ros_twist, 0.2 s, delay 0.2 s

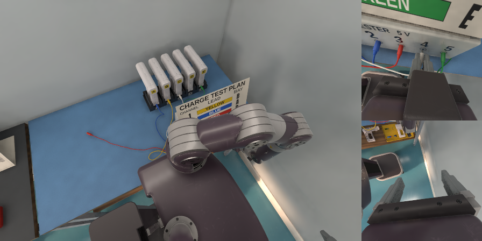R 304 -168 451, 32 29 -90, 95 -11 30, 94. L 367 251 57, -1 75 -66, 100 -1 -2, 11. Base. Head 63 63. Camera -29 56 932, 21 41 -89, 89 -45 0

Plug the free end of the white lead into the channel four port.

right_twist: {linear: {x: 0.000, y: 0.000, z: 0.000}, angular: {x: 0.00, y: 0.00, z: 0.00}}
right_gripper: {position: 0.094}
left_twist: {linear: {x: 0.001, y: 0.019, z: 0.004}, angular: {x: 0.00, y: 0.00, z: 0.00}}
left_gripper: {position: 0.000}
cmd_vel: {linear: {x: 0.000, y: 0.000}, angular: {z: 0.00}}
head: {pan: 0.00, tilt: 0.00}
